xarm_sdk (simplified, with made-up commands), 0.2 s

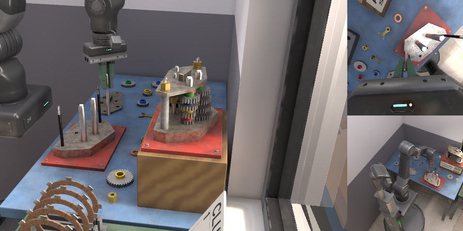R 448 -116 168, 1 1 -100, -76 -65 -1, 9. Base. Camera 748 -1104 566, -10 90 -44, 99 12 3
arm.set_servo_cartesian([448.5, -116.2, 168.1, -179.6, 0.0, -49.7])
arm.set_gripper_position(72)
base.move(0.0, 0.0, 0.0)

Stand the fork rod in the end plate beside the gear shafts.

arm.set_servo_cartesian([402.9, -155.6, 159.0, -180.0, -0.1, -49.7])
arm.set_gripper_position(0)
base.move(0.1, 0.2, 0.0)
